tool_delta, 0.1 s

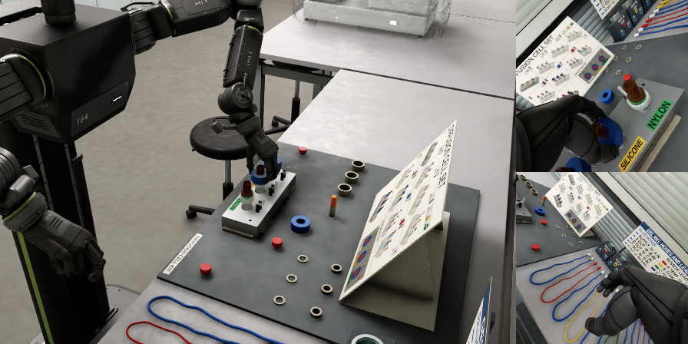R -273 576 598, 0 100 0, 99 0 -16, 42, tips 13 12 105, 20 66 105, 5 67 105, -8 33 55, -18 33 50. L 24 706 1091, -1 100 2, -79 -2 61, 40, tips 13 -13 105, 20 -64 105, 5 -65 105, -8 -34 49, -18 -33 44. Base. Camera 1602, 1 54 84, 100 -3 0

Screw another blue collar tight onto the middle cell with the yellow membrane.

R500500500500500500501t500501500i500500500m500500500r500500499l500500500 L499503501499499539485t501477495i499513498m500512497r500499499l500499499 B500500500
